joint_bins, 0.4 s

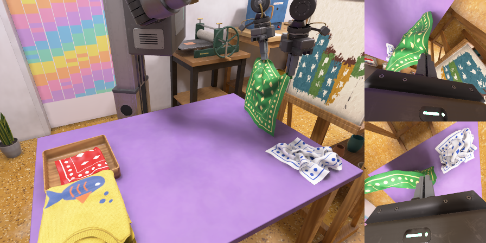R joints 112 24 -115 96 -70 16 -42, 566 -199 1063, 6 2 -100, 39 -92 0, 2. L joints 107 4 -100 104 -71 0 156, 500 -20 1064, 22 -15 -96, 58 82 0, 2. Torso joints 789. Base. Camera 313 -1035 1335, -14 84 -52, 99 16 0

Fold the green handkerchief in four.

151 121 122 133 130 145 188 0 143 142 125 112 130 154 90 0 128 128 128 128
